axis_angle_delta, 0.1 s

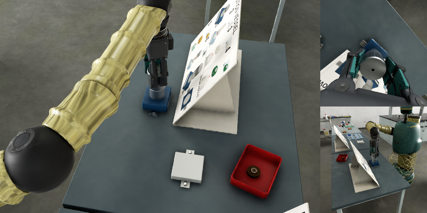R 848 188 115, 0 0 -100, -4 100 0, 57. Base. Camera 692 -586 794, 15 68 -72, 98 -22 0

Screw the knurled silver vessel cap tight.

position: -0.1 0.0 -0.1; rotation: 0.00 0.00 -1.00 22.5; gripper: 4.5
base: 0.0 0.0 0.0
